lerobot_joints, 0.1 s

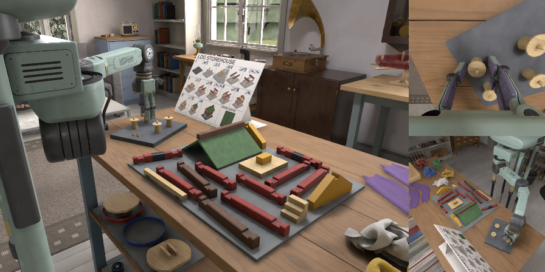R joints -75 96 90 50 86 94 24, 659 523 858, 0 0 -100, 2 -100 0, 45. Torso joints 617. Base. Camera 65 -613 1253, 58 73 -37, 78 -62 0
{"j1.pos": -75.4, "j2.pos": 96.1, "j3.pos": 89.5, "j4.pos": 49.9, "j5.pos": 85.7, "j6.pos": 94.3, "j7.pos": 24.4, "grip.pos": 38, "t1.pos": 617.2, "forward.pos": 0.0, "left.pos": 0.0, "turn_left.pos": 0.0}

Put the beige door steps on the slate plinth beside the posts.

{"j1.pos": -75.3, "j2.pos": 96.8, "j3.pos": 89.2, "j4.pos": 49.6, "j5.pos": 85.4, "j6.pos": 95.0, "j7.pos": 24.5, "grip.pos": 45, "t1.pos": 617.3, "forward.pos": -0.2, "left.pos": -0.1, "turn_left.pos": 0.0}
